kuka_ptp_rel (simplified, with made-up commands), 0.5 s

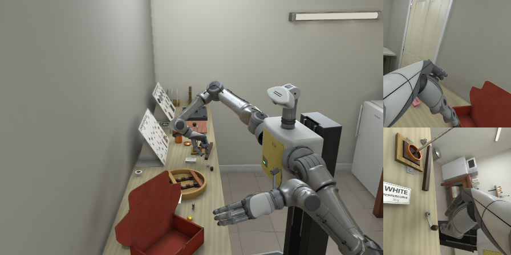R joints 96 89 -121 102 -55 101 -22, 361 -404 99, -26 47 -84, -88 -48 0, 12, tips 15 30 134, 16 71 136, 7 46 79, -11 43 71. L joints -11 62 51 129 -112 63 -107, 479 433 309, 70 -51 -50, -69 -67 -28, 104, tips 9 10 133, 25 -112 135, 6 -113 135, -11 -113 131. Torso joints 675. Base. Camera 752 1268 948, -18 -91 -37, -98 20 -2

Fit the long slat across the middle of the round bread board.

R: PTP_REL {A1 4.14, A2 7.52, A3 2.13, A4 9.20, A5 -19.87, A6 3.25, A7 -8.19}
R: GRIP(11.5)
